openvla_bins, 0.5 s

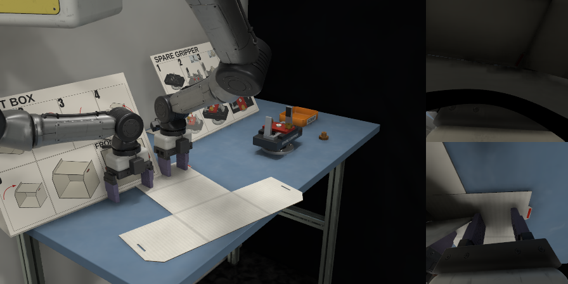R -108 71 1321, -1 94 35, 70 -24 67, 51. L -208 118 1210, 3 93 37, 71 -28 65, 93. Base. Camera 584, 0 -93 -38

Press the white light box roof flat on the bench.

136 122 118 129 127 128 29 130 124 117 128 127 128 145 128 128 128
